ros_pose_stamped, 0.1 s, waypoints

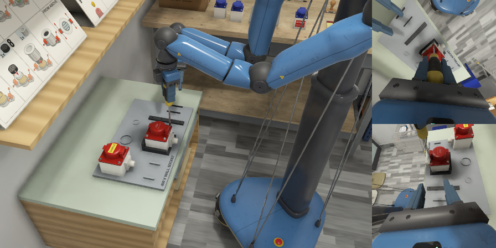R 412 -315 163, 43 64 -64, 83 -55 0, 47. L 484 -193 234, 0 0 -100, 3 100 0, 30. Base. Camera 868 694 1025, -33 -64 -69, -89 46 -1
right_pose: {position: {x: 0.4124, y: -0.3148, z: 0.1631}, orientation: {x: -0.798, y: -0.428, z: -0.374, w: 0.200}}
right_gripper: {position: 0.0475}
left_pose: {position: {x: 0.4839, y: -0.1934, z: 0.2343}, orientation: {x: 0.016, y: 1.000, z: 0.000, w: 0.000}}
left_gripper: {position: 0.0301}
base: {forward: 0.0000, left: 0.0000, turn_left: 0.000}

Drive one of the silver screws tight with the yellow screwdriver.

right_pose: {position: {x: 0.4129, y: -0.3141, z: 0.1630}, orientation: {x: -0.797, y: -0.430, z: -0.373, w: 0.203}}
left_pose: {position: {x: 0.4846, y: -0.1944, z: 0.2339}, orientation: {x: -0.218, y: 0.976, z: 0.000, w: 0.000}}
left_gripper: {position: 0.0000}
base: {forward: 0.0002, left: 0.0005, turn_left: 0.000}
